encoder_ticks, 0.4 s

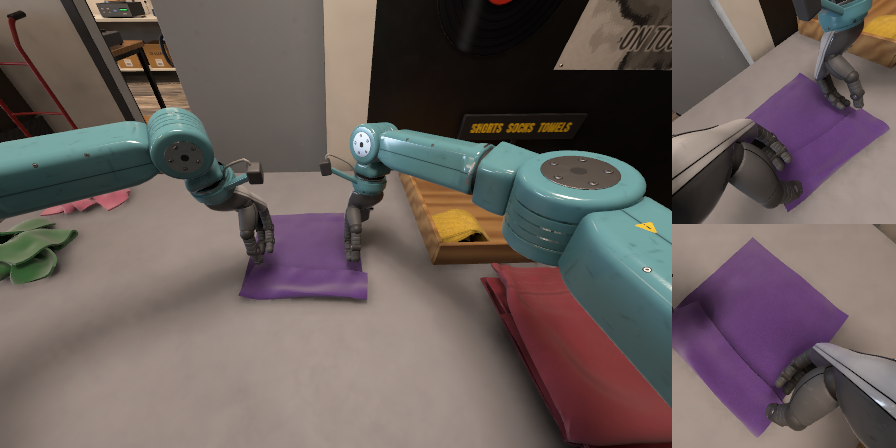R joints 101 3 -101 46 110 -88 40, 538 -35 868, -77 6 -64, 64 6 -77, 24, tips 15 27 124, 21 66 125, 4 67 126. L joints 104 42 -91 104 87 -75 64, 504 134 918, -43 -18 -89, -90 8 42, 27, tips 15 -26 124, 21 -68 125, 4 -67 125. Torso joints 221. Base. Head 0 43. Camera 188 0 1280, 73 0 -68, 0 -100 0
3198,2088,896,2568,3299,1044,2508,24,15,27,124,21,66,125,4,67,126,3234,2531,1017,3231,3036,1190,2771,27,15,-26,124,21,-68,125,4,-67,125,221,0,0,2048,2048,2536

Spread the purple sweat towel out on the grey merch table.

3199,2053,902,2484,3299,1018,2464,24,15,27,124,21,66,125,4,67,125,3234,2531,1017,3231,3036,1190,2771,27,15,-25,124,21,-68,125,4,-68,125,221,0,0,2048,2048,2536
